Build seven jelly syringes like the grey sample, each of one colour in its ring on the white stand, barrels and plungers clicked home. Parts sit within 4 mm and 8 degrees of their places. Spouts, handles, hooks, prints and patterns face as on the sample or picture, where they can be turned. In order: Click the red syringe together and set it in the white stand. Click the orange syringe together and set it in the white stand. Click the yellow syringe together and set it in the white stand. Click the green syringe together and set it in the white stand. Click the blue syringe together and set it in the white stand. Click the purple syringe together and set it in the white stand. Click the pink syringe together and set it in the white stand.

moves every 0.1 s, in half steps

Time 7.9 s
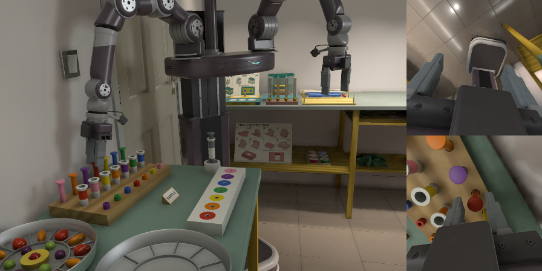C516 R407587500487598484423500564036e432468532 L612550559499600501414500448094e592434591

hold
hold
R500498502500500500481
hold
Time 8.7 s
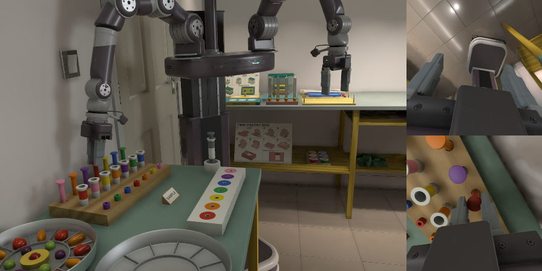C516 R407586500487598484423500564023e432467532 L612550559499600501414500448094e592434591

R500436502
R502424502
R509426494500498500500
R518426471500492500500
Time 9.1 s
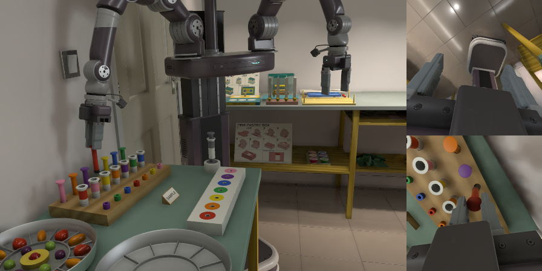C516 R408571499487598483422500563023e435456535 L612550559499600501414500448094e592434591

R525430445500486500500
R521446420502484500500
R514466403500484500500
R504484397500486500500
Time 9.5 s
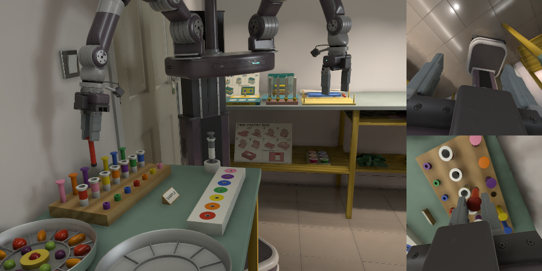C516 R413562481489598483416500554023e442452531 L612550559499600501414500448094e592434591

R495492395498488500500
R489498404498490500500
R487502421498492500500
R490506443
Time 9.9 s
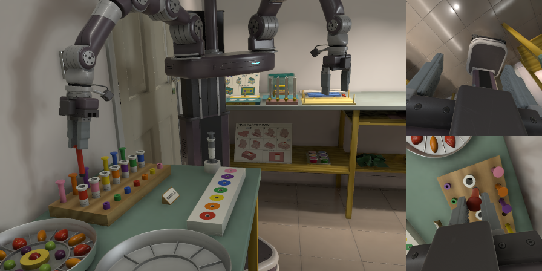C516 R411562462490598483412500548023e443464523 L612550559499600501414500448094e592434591

R492508465
R495506485
hold
hold
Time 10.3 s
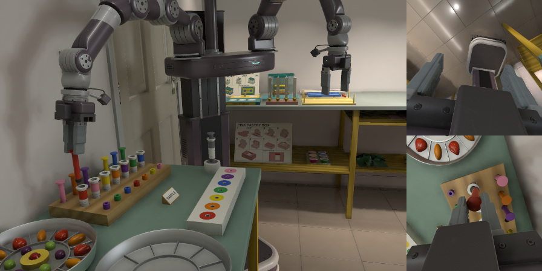C516 R410564459490598482412500548023e443469521 L612550559499600501414500448094e592434591

hold
hold
R506506501
R512512499
R511512502
